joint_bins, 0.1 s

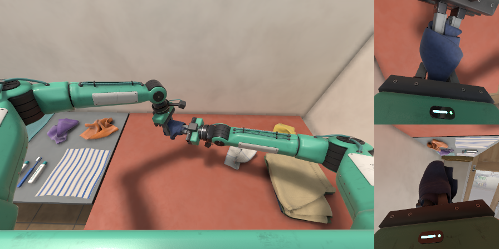R joints 60 36 -90 103 53 0 173, 576 52 1050, 34 92 -20, -92 28 -26, 8. L joints 88 31 -103 96 94 -68 -46, 585 78 1033, -5 -19 -98, -94 33 -1, 37. Torso joints 782. Base. Head 0 48. Camera 135 0 1571, 67 0 -75, 0 -100 0

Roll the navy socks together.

128 128 128 128 128 128 128 44 128 128 128 128 128 128 128 71 128 128 128 128 128 128
